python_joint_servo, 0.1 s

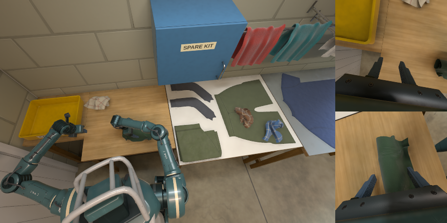R joints 94 -8 -108 61 -88 102 -23, 485 -3 42, -1 -47 -88, -100 0 1, 85. L joints 95 70 -86 107 85 -87 38, 473 348 134, 25 0 -97, 0 -100 0, 45. Torso joints 323. Base. Camera 51 -163 1080, 48 -7 -87, -10 -99 2
right.servo_j([1.645, -0.143, -1.884, 1.066, -1.529, 1.780, -0.400])
right.gripper.move(0.085)
left.servo_j([1.662, 1.222, -1.496, 1.876, 1.492, -1.515, 0.656])
left.gripper.move(0.045)
torso.move(0.323)
base.move(0.000, 0.000, 0.000)

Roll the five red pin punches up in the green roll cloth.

right.servo_j([1.620, -0.143, -1.899, 1.061, -1.544, 1.757, -0.397])
